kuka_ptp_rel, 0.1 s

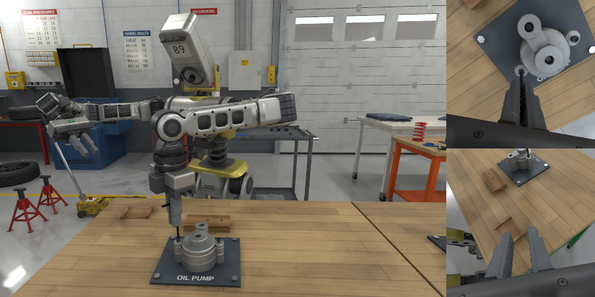R joints 86 54 -74 94 -53 70 -53, 470 -131 212, 0 77 -64, 100 0 0, 21. L joints 102 38 -103 76 -80 86 -166, 536 240 116, 0 1 -100, 38 92 1, 5. Torso joints 341. Base. Camera 911 562 404, -85 -45 -26, -47 88 -1

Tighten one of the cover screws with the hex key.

L: PTP_REL {A1 0.27, A2 -0.01, A3 0.11, A4 -0.08, A5 0.14, A6 0.33, A7 0.94}
L: GRIP(4.8)
